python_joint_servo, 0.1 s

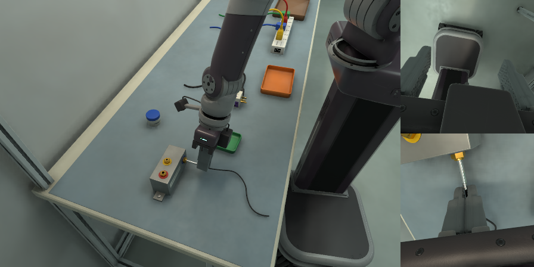R joints 64 18 61 84 71 9 150, 254 -513 886, 23 -14 -96, -94 22 -26, 5. L joints -28 39 20 86 0 36 28, 449 -17 959, 0 0 -100, 0 -100 0, 94. Torso joints 782. Camera 630 -448 1420, -66 -13 -74, -16 99 -3
right.servo_j([1.119, 0.320, 1.062, 1.470, 1.235, 0.158, 2.622])
right.gripper.move(0.005)
left.servo_j([-0.484, 0.674, 0.346, 1.498, 0.000, 0.625, 0.484])
left.gripper.move(0.094)
torso.move(0.782)

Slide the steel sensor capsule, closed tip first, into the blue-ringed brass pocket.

right.servo_j([1.120, 0.324, 1.057, 1.471, 1.234, 0.158, 2.624])
right.gripper.move(0.000)
